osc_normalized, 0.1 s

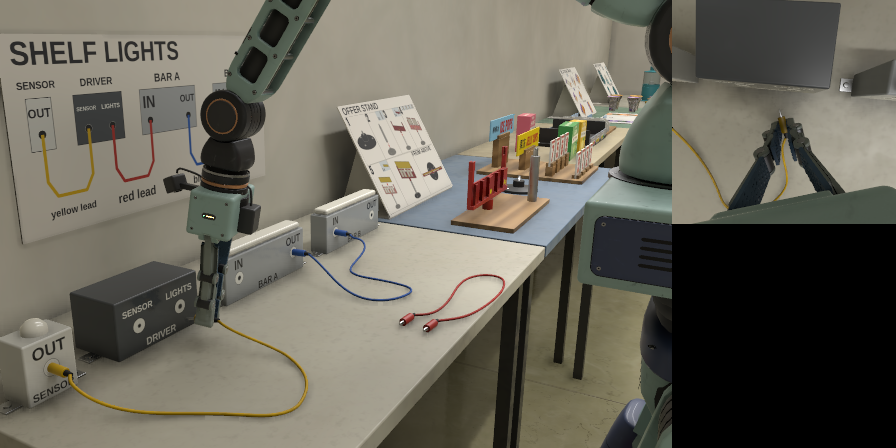R 597 128 832, 16 7 -98, 35 -94 -1, 11. Base. Camera -6 778 1200, 50 -83 -27, -86 -52 0

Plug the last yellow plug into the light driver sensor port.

[0.006, 0.121, 0.002, 0.006, 0.007, -0.142, 1.00, 0.000, 0.000, 0.000]
